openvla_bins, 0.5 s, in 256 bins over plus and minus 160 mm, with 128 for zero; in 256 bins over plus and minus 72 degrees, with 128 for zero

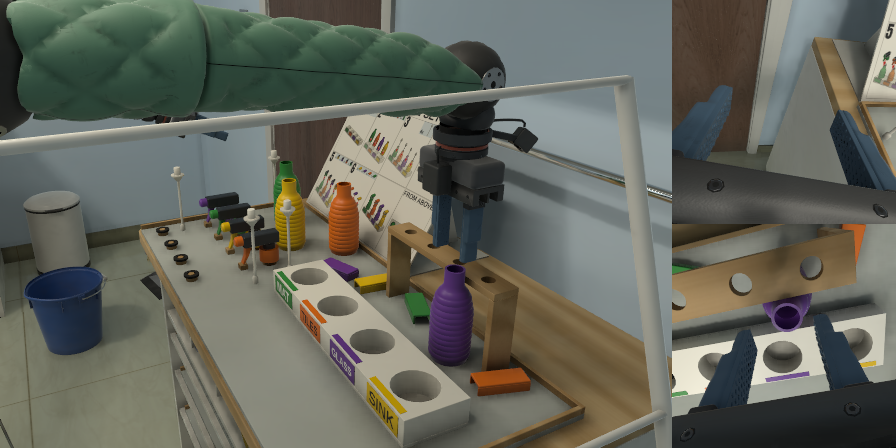R 152 26 782, 1 93 38, 46 33 -82, 46. L -279 -225 1475, 89 29 36, 24 37 -90, 78. Base. Camera 498, 0 -93 -38

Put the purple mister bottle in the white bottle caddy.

128 137 130 128 129 128 106 127 127 127 128 128 128 181 128 128 128
